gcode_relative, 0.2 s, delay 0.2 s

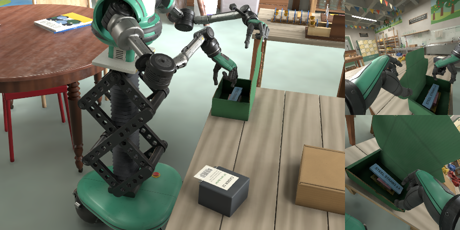R 424 -48 923, -4 -2 -100, 99 12 -4, 33, tips 15 13 125, 15 79 126, 6 43 74, -10 40 66, -21 39 59. L 506 162 1036, 2 -75 -66, -70 46 -54, 53, tips 15 -1 125, 15 -94 126, 6 -44 74, -10 -41 66, -21 -39 59. Base. Camera 669 -1776 1710, -23 85 -48, 96 27 3

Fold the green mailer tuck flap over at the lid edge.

T1 G91 G1 X-6.8 Y16.8 Z-4.5 A0.7 B-1.6 C0.8 S25.8
T1 M100 (thumb) -0.6 -3.6 1.0
T1 M100 (index) -1.2 3.5 1.1
T1 M100 (middle) 0.0 0.6 1.2
T1 M100 (ring) 0.0 0.0 1.2
T2 G91 G1 X9.4 Y-7.3 Z6.9 A-5.6 B-3.9 C-4.0 S46.7
T2 M100 (thumb) 0.0 -1.1 -0.1
T2 M100 (index) 0.0 2.9 0.5
T2 M100 (middle) 0.0 0.0 0.9
